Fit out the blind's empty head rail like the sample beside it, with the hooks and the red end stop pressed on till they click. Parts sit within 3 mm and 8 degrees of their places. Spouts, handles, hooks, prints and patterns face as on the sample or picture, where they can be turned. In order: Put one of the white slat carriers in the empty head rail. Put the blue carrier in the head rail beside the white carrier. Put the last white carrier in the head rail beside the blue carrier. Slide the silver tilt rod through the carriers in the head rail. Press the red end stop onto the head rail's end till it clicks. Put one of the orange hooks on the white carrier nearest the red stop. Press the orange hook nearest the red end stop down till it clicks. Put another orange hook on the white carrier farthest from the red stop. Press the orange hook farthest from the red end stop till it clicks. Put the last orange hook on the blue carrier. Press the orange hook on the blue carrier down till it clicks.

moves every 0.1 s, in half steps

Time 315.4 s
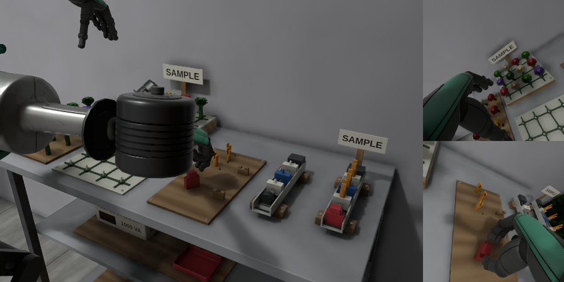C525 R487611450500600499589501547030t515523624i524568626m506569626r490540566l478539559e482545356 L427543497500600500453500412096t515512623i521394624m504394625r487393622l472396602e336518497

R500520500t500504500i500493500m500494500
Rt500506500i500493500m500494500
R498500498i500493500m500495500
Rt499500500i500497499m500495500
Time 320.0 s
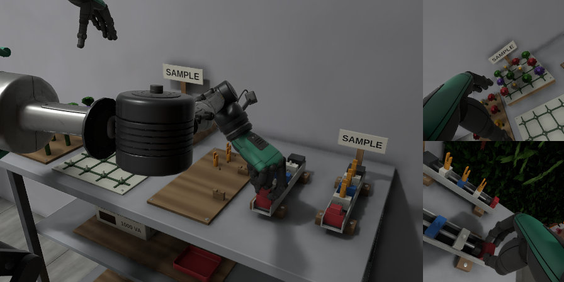C525 R528609421504600500580497441018t516528624i525561626m506561625r490543556l478542551e482545356 L427543497500600500453500412096t515512623i521394624m504394625r487393622l472396602e336518497

hold
hold
hold
R500530498
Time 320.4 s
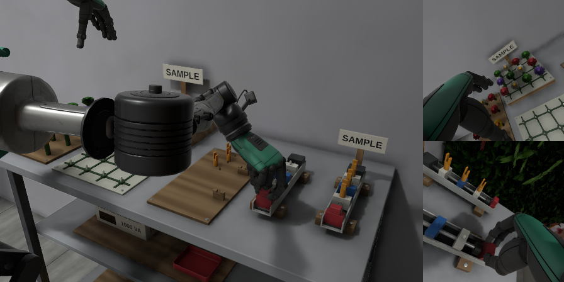C525 R528609421504600501580497440018t515528624i525561626m506561625r490543556l478542551e482545356 L427543497500600500453500412096t515512623i521394624m504394625r487393622l472396602e336518497

R500534498
R500538498
R502540500
R502540500497498505500
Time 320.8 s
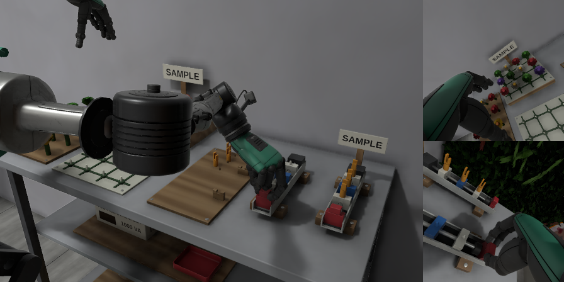C525 R528609421505600501580497440018t515529624i524561626m506561625r490543556l478542551e482545356 L426542497500600501453501412096t515512623i521394624m504394625r487393622l472396602e336518497

hold
hold
R500526500
R500510500
R500500502
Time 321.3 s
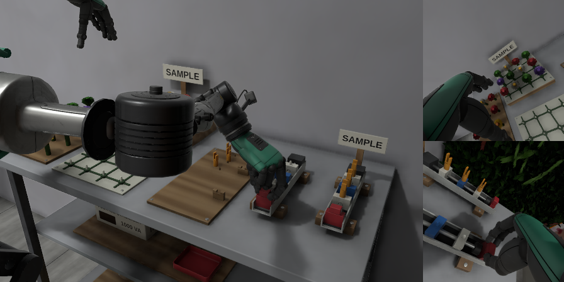C525 R528609421504600500580497441018t515529624i525561626m506561625r490543556l478542551e482546356 L427543497500600500453500412096t515512623i521394624m504394625r487393622l472396602e336519497

R500492502
R498490500
hold
hold
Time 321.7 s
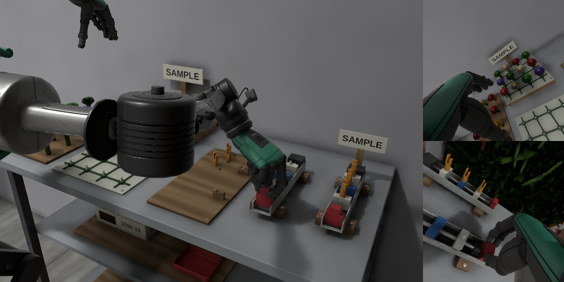C525 R528608421503600500581497441018t515529624i525561626m506561625r490543556l478542551e482545356 L427543497500600500453500412096t515512623i521394624m504394625r487393622l472396602e336518497

hold
hold
R500498500
hold
R500496500
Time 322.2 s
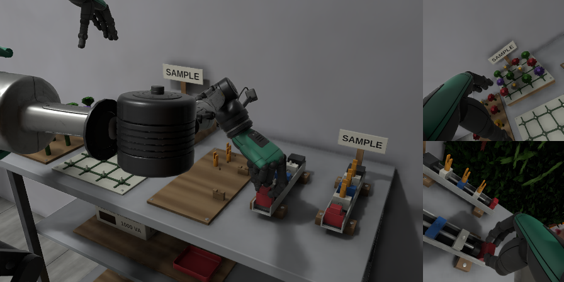C525 R528608421503600499581497441018t514529624i524561626m506561625r490543556l478542551e482545356 L427543497500600500453500412096t515512623i521394624m504394625r487393622l472396602e336518497

hold
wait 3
R498496500
R500484500
R500470502
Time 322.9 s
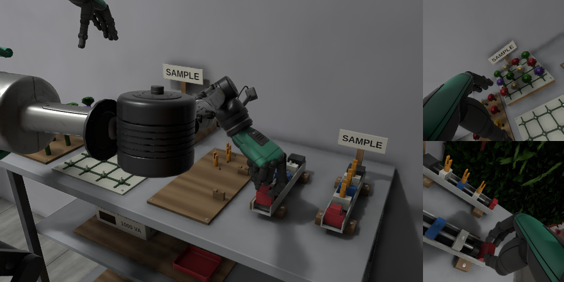C525 R528606421503600499581497441018t514529624i524561626m506561625r490543556l478542551e482545356 L428543497500600500453500412096t515512623i521394624m504394625r487393622l472396602e336518497

R500462502
R498464500
R500478498
hold
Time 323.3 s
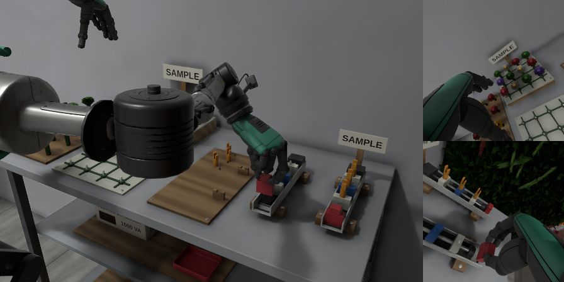C525 R528600422503600500581498441018t514528624i524561626m506561625r490543556l478542551e482545355 L427543497500600500453500412096t515512623i521394624m504394625r487393622l472396602e336518497

hold
hold
R498492500
R498486500500500498500
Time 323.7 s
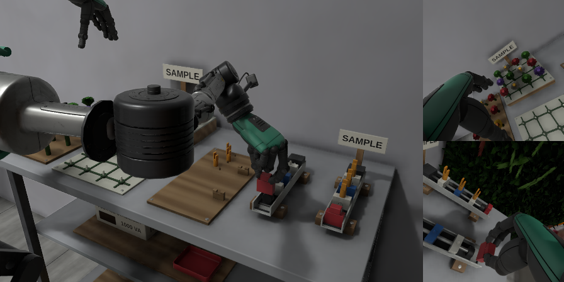C525 R528599421503600499581497441018t514528624i524561626m506561625r490543556l478542551e482545355 L427543497500600500453500412096t515512623i521394624m504394625r487393622l472396602e336518497

R496482503495502493500
R494488503488502488500
R493504505485502484500
R492522503488502486500
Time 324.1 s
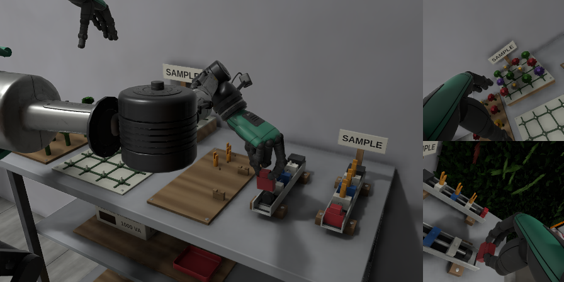C525 R527598422511599492579486441018t514528624i524561626m506561625r490543556l478542551e482544358 L427543497500600500453500412096t515512623i521394624m504394625r487393622l472396602e336518497

R494526503
R498520500
R500510500t504519495
R500504498
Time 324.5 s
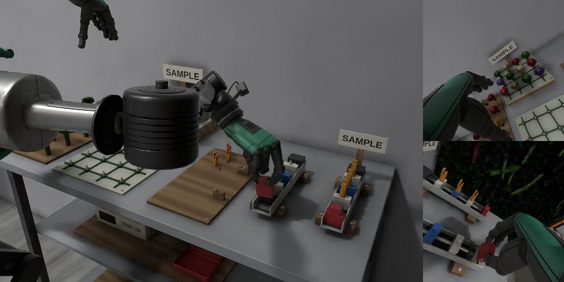C525 R527602422513599490579483440018t515528624i524561626m506561625r490543556l478542551e483545360 L427543497500600500453500412096t515512623i521394624m504394625r487393622l472396602e336518497

hold
hold
hold
R500506500498498502500
R502514498499496504500
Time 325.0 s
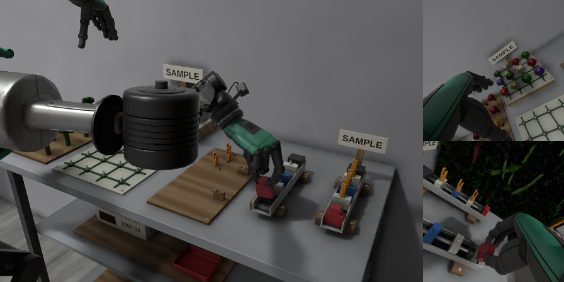C525 R527602422513599490579484441018t515528624i524561626m506561625r490543556l478542551e483545360 L427543497500600500453500412096t515512623i521394624m504394625r487393622l472396602e336518497

R502516498
R500510498
R496504503
R495502505
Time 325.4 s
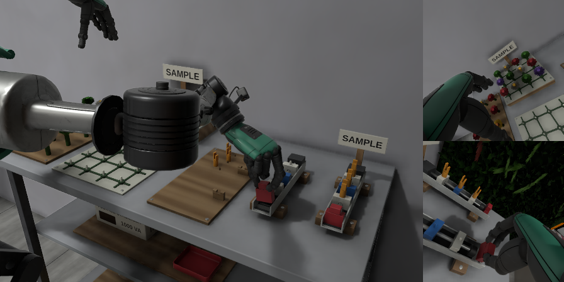C525 R527604422512599490580485442018t515528624i524561626m506561625r490543556l478542551e483545360 L427543497500600500453500412096t515512623i521394624m504394625r487393622l472396602e336518497

R496504503502498502500
R500508498503500506500
R505512495508500513500
R509516494511500517500
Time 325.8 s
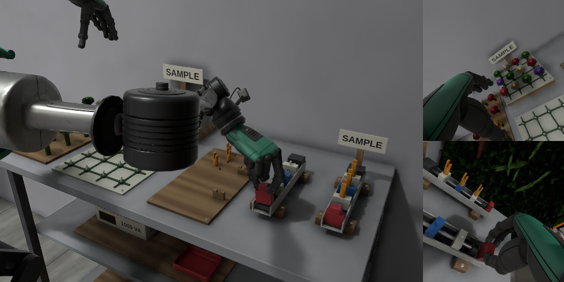C525 R527606422508599492581489442017t515529624i525561626m506561625r490543556l478542551e483545359 L428543497500600500453500412096t515512623i521394624m504394625r487393622l472396602e336518497

R509516494508500515500
R505514495506500509500t502519494i497487496
R502514498503500506500
R500516498
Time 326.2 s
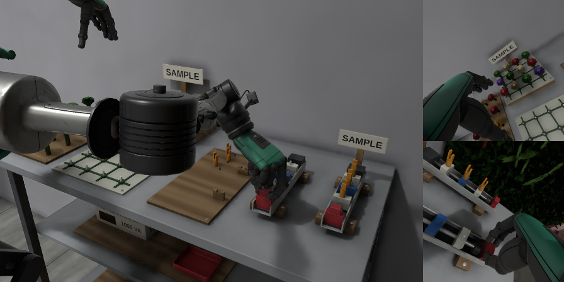C525 R528609421500600497581498442017t515529624i524561626m506561625r490543556l478542551e482545357 L427543497500600500453500412096t515512623i521394624m504394625r487393622l472396602e336518497

R500518500
R500524498
hold
hold
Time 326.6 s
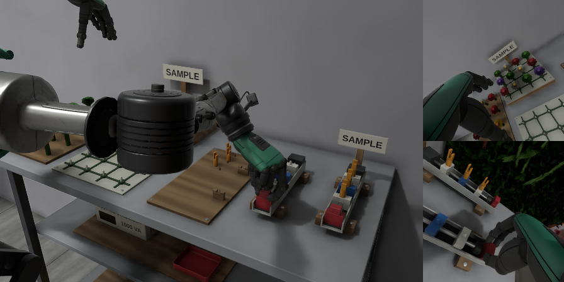C525 R528610421501600498581498441017t515529624i524561626m506561625r490543556l478542551e482546358 L427543497500600500453500412096t515512623i521394624m504394625r487393622l472396602e336518497

hold
R500512500
R500504500
R500496500
R500490500
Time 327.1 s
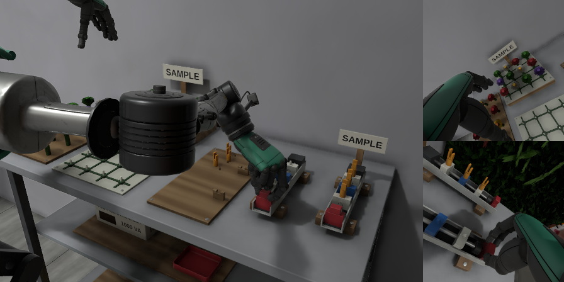C525 R528610421500600497581498442018t515529624i524561626m506561625r490543556l478542551e482546357 L427543497500600500453500412096t515512623i521394624m504394625r487393622l472396602e336518497

hold
hold
R500496502t501514496i499491497m500494497
R500500502t500505499i500497499m500498499
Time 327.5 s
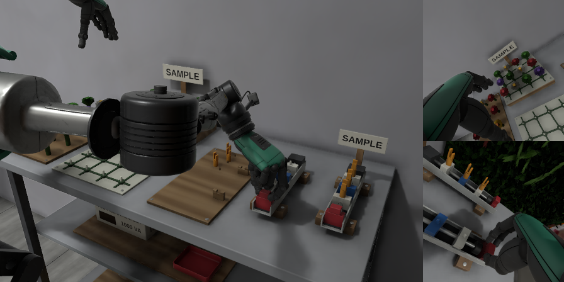C525 R528610421500600497581498442018t515528624i524561626m506561625r490543556l478542551e482546357 L428543497500600500453500412096t515512623i521394624m504394625r487393622l472396602e336518497

Rt500499500i500501500m500501500
R500498500t500499500i500502500m500501500
R500492500t500498500i499503500m500502500
R500484500t501498500i500503500m500502500
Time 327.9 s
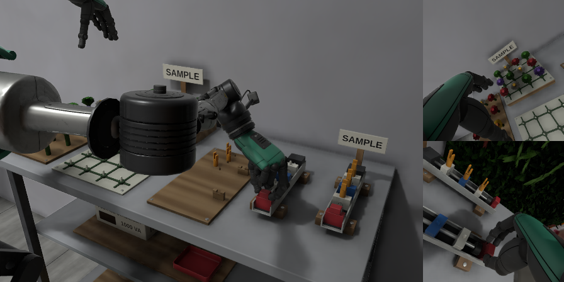C525 R528609421500600497581499442022t515526625i524563626m506563625r490543556l478542551e482545357 L428543497500600500453500412096t515512623i521394624m504394625r487393622l472396602e336518497

R498474500t501495500i500507500m500506500r500499501l500499501
R498468498t500494500i500509499m500508500r500499502l500499504
R500470500t500497500i500507499m500506500r500498506l500499503
R500478500i500503499r500499504l501499505
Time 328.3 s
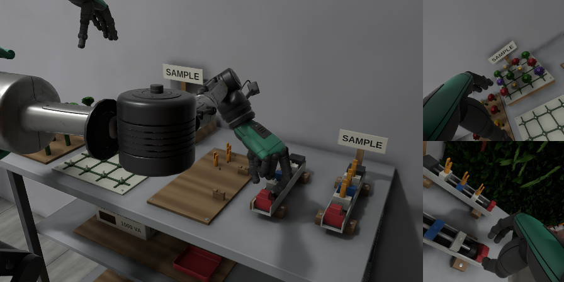C525 R528603421500600497581499442035t515521625i524572626m506571625r490541560l478540554e482545357 L427543497500600500453500412096t515512623i521394624m504394625r487393622l472396602e336518497

Rt500501500l501499504
Rr501498503l501499504
Rr501498503
Rr500499503
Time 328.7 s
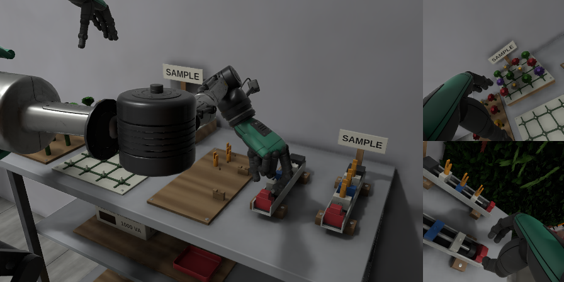C525 R528602421500600497581499442034t515522625i524572625m506571625r491539564l479539559e482545357 L427543497500600500453500412096t515512623i521394624m504394625r487393622l472396602e336518497

hold
Rt500499500i500502501l500500501
Rt500492501i499510502m500491495
Rt500480501i496522501m499478478r500500501
Rt500471499i494526499m500473459r500501501
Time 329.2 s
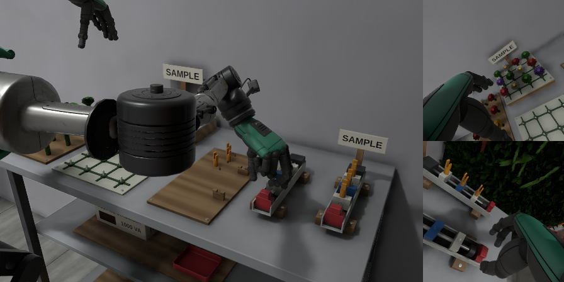C525 R528602421500600497581499442046t515510626i521587627m505554612r490539565l478539560e482545357 L427543497500600500453500412096t515512623i521394624m504394625r487393622l472396602e336518497

Rt500474498i493523497m501482460r500501501
Rt500483497i495513497m501494475
Ri497506498m500500488
Rm500501494
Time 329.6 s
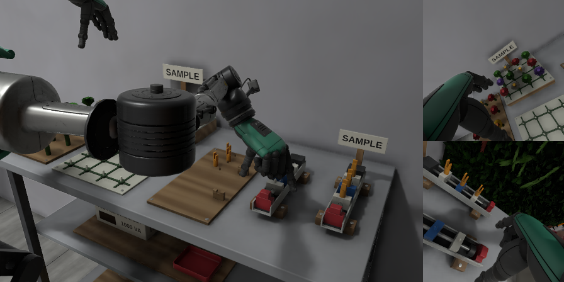C525 R528602421500600497581499442071t515488623i515606624m506543577r490540566l478539560e482545357 L427543497500600500453500412096t515512623i521394624m504394625r487393622l472396602e336518497

hold
R498498502500498500500t500510502i500495502
R498500511500492500500t500516502i500489502
R494502523500482500500t500515501i500489501
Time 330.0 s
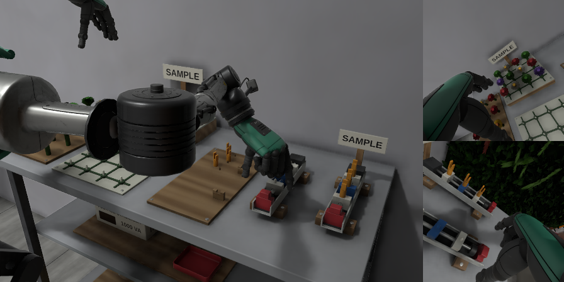C525 R528602423500600497583499445056t515499625i515597626m506544574r490540566l478539560e482545357 L427543497500600500453500412096t515512623i521394624m504394625r487393622l472396602e336518497

R488504538500470500500t500511500i500488500
R483504555500460500500t500509500i500489500
R481504568502450500500t500512500i500488500
R479506574502444502500t500512500i500488500
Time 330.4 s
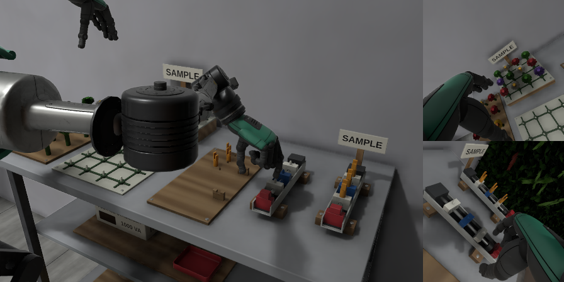C525 R525603434500600497596499471036t515512625i515583626m506544574r490540566l478539560e483545359 L427543497500600500453500412096t515512623i521394624m504394625r487393622l472396602e336518497

R478506576502440502500t500510500i500489500
R476506577500440502500t500508500i500488500e507492517
R478508576502442500500t500498500i500498500
R478506576502442500500t500504499i500493499m500500499r500500499l501500499
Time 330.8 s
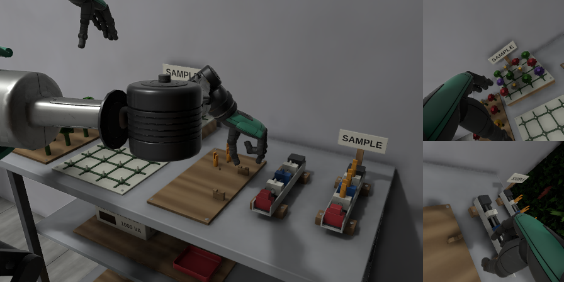C525 R520605450501600498599500513025t515519625i515573626m506544574r490540566l478539560e484544363 L427543497500600500453500412096t515512623i521394624m504394625r487393622l472396602e336518497

R478508574502442502500t500501500i500497500m500500501r500500501l501500500
R478506576502442502500t500505500m500500501
R480508576502442502500t500503500i500498500m500500501r500500501
R478506576502442500500t501511498i501490498m500500497r500500498l500500498
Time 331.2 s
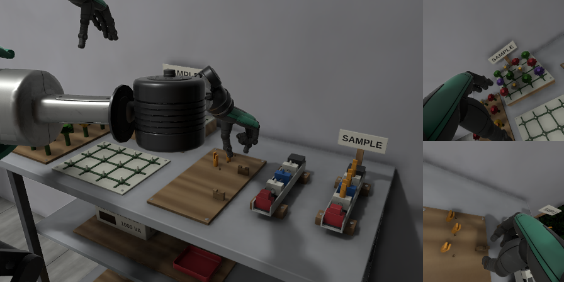C525 R516607466500600499586501551018t515523625i515569625m506544575r490540566l479539560e485544369 L427543497500600500453500412096t515512623i521394624m504394625r487393622l472396602e336518497

R480506576502442500500t500502500i500499500m500500499r500500499l500500499
R481506570502446502500l500499500e504492540
R484506561502452502500i499505501m500500502r500500501l500500501
R489502546502464500500m500500501
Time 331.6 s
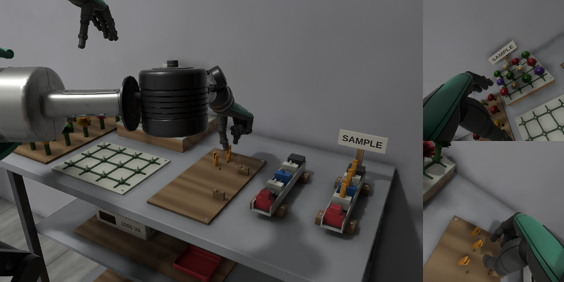C525 R512608479500600499562501579016t515525625i515568625m506543574r490540566l479539559e486543377 L427543497500600500453500412096t515512623i521394624m504394625r487393622l472396602e336519497

R493502530502476500500
R495500517502486500500
hold
hold
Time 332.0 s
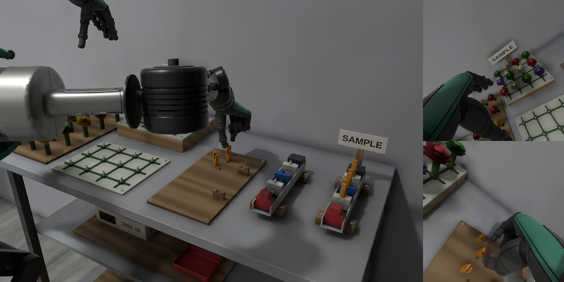C525 R511608483500600500555500584016t515525625i515569626m506543574r490540566l479539560e486543380 L427543497500600500453500412096t515512623i521394624m504394625r487393622l472396602e336518497

R500500500
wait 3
R500508498498500502500t500506500i500495500
R499520496
R499532496t500506500i500494500
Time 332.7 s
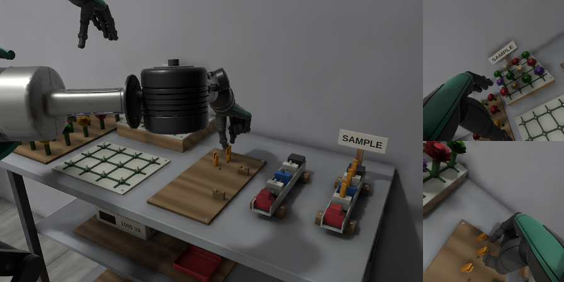C525 R511610482499600499555501584011t515529625i515566626m506543574r490540566l479539560e486543380 L427543497500600500453500412096t515512623i521394624m504394625r487393622l472396602e336518497

R500538498t500505500i500494500
R500530500t500505500i501494500
R500520500t500505500i501494500
Rt500505500i501494500
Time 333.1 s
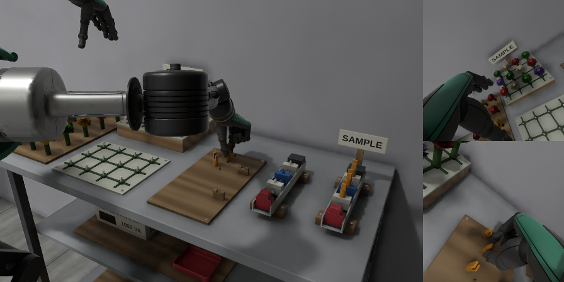C525 R511616482499600499555501584001t515535625i516559626m506543574r490540566l479539560e486545381 L427543497500600500453500412096t515512623i521394624m504394625r487393622l472396602e336518497

R500500498t499505500i500494500
Rt500504498i500496498
Rt501509496i502491496m500500498r500500498l500500498
Rt502514494i503486494m500500497r500500497l501500497
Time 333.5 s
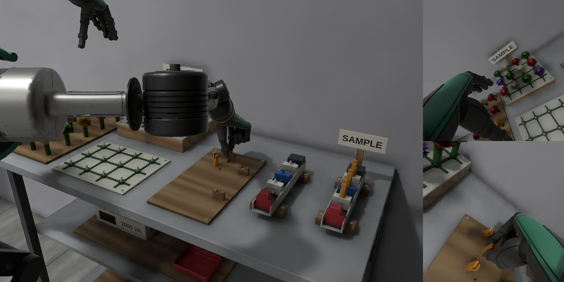C525 R511616482499600500555501584000t515536624i516557626m506543574r490540566l479539559e486545381 L427543497500600500453500412096t515512623i521394624m504394625r487393622l472396602e336518497

R500498500t502515495m500500497
R500488500m500500497r500500497l501501497
R501478496500504500500t502513496m500500497r500500497
R507468483500516500500m500500497l500500498
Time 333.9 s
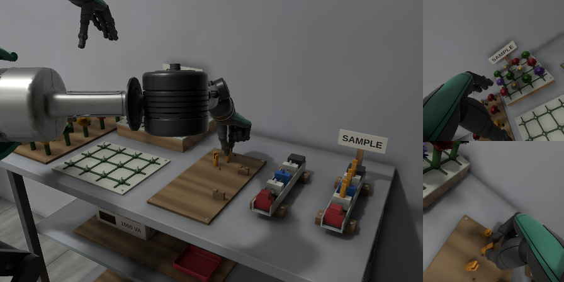C525 R512614482499600499556501583000t515538624i517557626m506544570r490540562l479540555e486545380 L427543497500600500453500412096t515512623i521394624m504394625r487393622l472396602e336518497

R517464467500530500500m500500497r500500497l500500498
R524466450500546500500
R532472434500560500500m500500497r500501497l500501498
R537476425500568500500
